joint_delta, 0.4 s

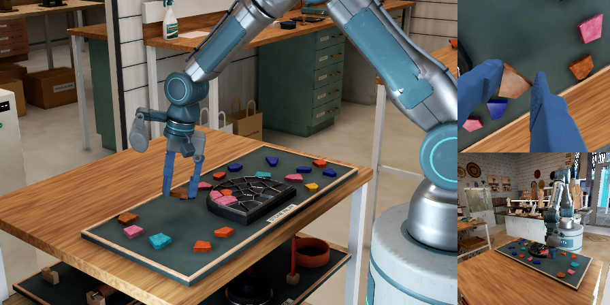R joints 7 36 100 7 34 55, 643 -65 954, 18 6 -98, 91 37 19, 40. Torso joints 211. Base. Camera 134 1071 1516, 29 -89 -35, -95 -30 -1

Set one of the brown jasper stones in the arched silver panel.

R538384725400376877490
